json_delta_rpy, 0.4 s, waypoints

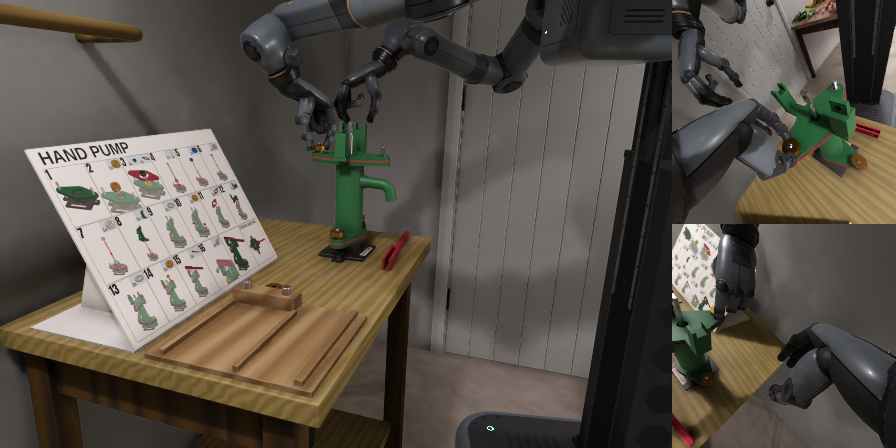R 508 -192 265, -2 16 -99, 99 13 0, 38, tips 17 19 123, 26 74 125, 6 74 125, -13 40 66. L 576 -9 219, -6 9 -99, 64 77 3, 9, tips 18 -30 123, 25 -65 124, 6 -45 64, -14 -43 57. Base. Camera 397 1016 326, 13 -96 -26, -99 -14 1

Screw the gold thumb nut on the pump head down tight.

{"right": {"position": {"x": -0.4, "y": -0.1, "z": 0.2}, "thumb": {"thumb_x": 0.0, "thumb_y": 0.1, "thumb_z": 0.0}, "index": {"index_x": 0.1, "index_y": 0.0, "index_z": 0.0}, "ring": {"ring_x": 0.0, "ring_y": 0.0, "ring_z": 0.1}}, "left": {"position": {"x": -0.7, "y": -0.2, "z": 0.0}, "rotation": {"roll": 0.1, "pitch": 0.0, "yaw": -0.3}, "grip": 0.14, "thumb": {"thumb_x": 0.0, "thumb_y": 3.8, "thumb_z": 0.4}, "index": {"index_x": 0.1, "index_y": -3.6, "index_z": 0.3}, "middle": {"middle_x": 0.0, "middle_y": 0.5, "middle_z": 0.6}, "ring": {"ring_x": 0.1, "ring_y": 0.0, "ring_z": -0.1}}}
